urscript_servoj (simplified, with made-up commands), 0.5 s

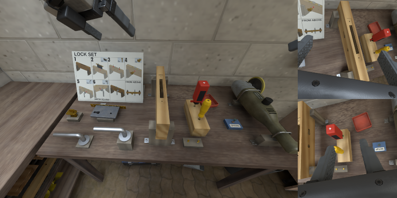R joints 78 84 -35 119 -85 90 32, 406 -348 1250, 64 15 -75, 10 -99 -12, 41. L joints 100 50 -62 117 -94 80 51, 455 111 1261, 59 -43 -68, -41 -89 20, 110. Torso joints 465. Base. Head 2 44. Camera 122 3 1342, 72 2 -69, 3 -100 0
right: servoj([1.3537, 1.4719, -0.6053, 2.0804, -1.4883, 1.5626, 0.5668])
right: rq_move(160)
left: servoj([1.7373, 0.8683, -1.0740, 2.0504, -1.6424, 1.3919, 0.8863])
left: rq_move(0)
set_torso([0.465])
set_base([0.000, 0.000, 0.0000])
set_head([0.0346, 0.7675])

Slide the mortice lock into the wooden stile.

right: servoj([1.4639, 1.1329, -0.7742, 2.0292, -1.7053, 1.7056, 0.7572])
left: servoj([1.7145, 0.7932, -1.2232, 1.9904, -1.8292, 1.4608, 1.2299])
set_base([0.000, 0.000, -0.0004])
